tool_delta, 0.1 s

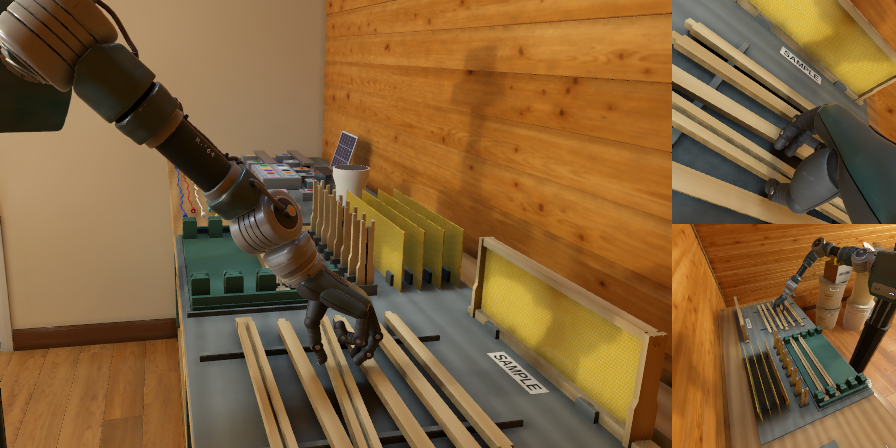R 18 403 821, 0 100 -1, 98 0 18, 34, tips 15 22 124, 24 71 125, 6 71 125, -10 40 66, -21 39 60. Base. Camera 1323, 1 25 97, 100 -3 0

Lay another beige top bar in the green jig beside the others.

R494499517499500500501t500500500i500500500m500500499r500500500l500500500
